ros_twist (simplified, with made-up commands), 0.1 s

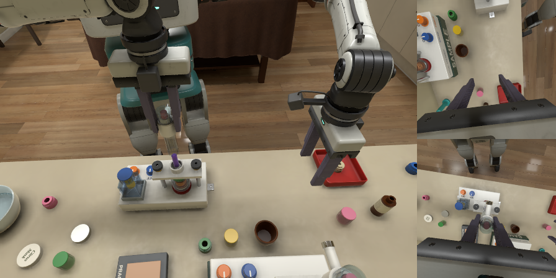R 456 10 309, 0 0 -100, 21 98 0, 37. L 573 324 196, 0 0 -100, -98 21 0, 72. Base. Camera 819 29 663, -64 13 -76, 24 97 -4

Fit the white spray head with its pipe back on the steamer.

right_twist: {linear: {x: 0.001, y: -0.002, z: -0.003}, angular: {x: 0.00, y: 0.00, z: 0.00}}
right_gripper: {position: 0.031}
left_twist: {linear: {x: 0.000, y: 0.000, z: 0.000}, angular: {x: 0.00, y: 0.00, z: 0.00}}
left_gripper: {position: 0.072}
cmd_vel: {linear: {x: 0.000, y: 0.000}, angular: {z: 0.00}}
